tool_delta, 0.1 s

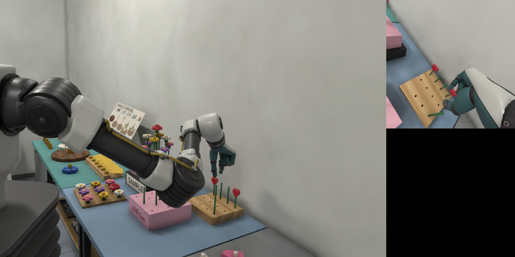R 113 412 1124, -1 100 0, 55 0 83, 15, tips 15 26 124, 15 69 125, 6 44 73, -10 41 65, -21 39 59. Base. Camera 587, 1 22 98, 100 -5 0

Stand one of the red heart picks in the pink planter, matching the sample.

R470529505500499516499t500500500i500500500m500500500l501500500
